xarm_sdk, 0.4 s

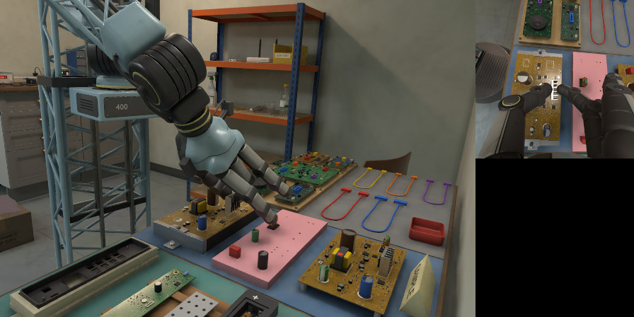R 649 -87 77, -6 58 -81, 98 18 5, 7, tips 0 -16 175, 30 101 174, 0 14 178, -30 94 176. Camera 1084 -544 315, -66 71 -26, 72 69 5
arm.set_servo_cartesian([648.6, -87.0, 76.6, 176.3, -35.3, 102.6])
arm.set_gripper_position(39)
arm.move_thumb(0.0, -16.5, 175.4)
arm.move_index(30.3, 101.2, 174.4)
arm.move_middle(0.0, 13.8, 177.6)
arm.move_ring(-30.3, 94.4, 176.2)

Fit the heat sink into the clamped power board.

arm.set_servo_cartesian([649.6, -86.5, 71.8, 176.0, -34.9, 100.3])
arm.set_gripper_position(0)
arm.move_thumb(0.0, -5.2, 170.7)
arm.move_index(30.3, 107.4, 169.7)
arm.move_middle(0.0, -3.2, 170.5)
arm.move_ring(-30.3, 94.1, 176.3)
